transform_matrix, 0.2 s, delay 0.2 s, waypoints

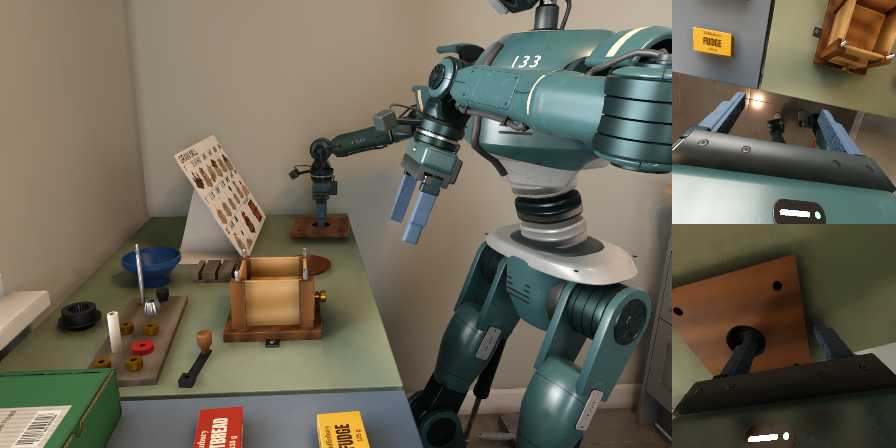R 181 -654 28, 0 0 -100, -44 -90 0, 77. L 351 93 232, 30 -11 -95, -34 -94 0, 102. Base. Camera 735 728 444, -38 -88 -28, -92 40 0
right matrix: 0.900 -0.436 -0.004 0.181 -0.436 -0.900 0.000 -0.654 -0.004 0.002 -1.000 0.028; gripper: 0.077
left matrix: 0.891 -0.344 0.296 0.351 -0.327 -0.939 -0.106 0.093 0.314 -0.002 -0.949 0.232; gripper: 0.102
base: 0.000 0.000 0.000

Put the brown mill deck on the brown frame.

right matrix: 0.901 -0.434 -0.005 0.182 -0.434 -0.901 0.002 -0.654 -0.006 0.000 -1.000 0.027; gripper: 0.044
left matrix: 0.891 -0.348 0.291 0.351 -0.330 -0.938 -0.108 0.093 0.310 0.000 -0.951 0.231
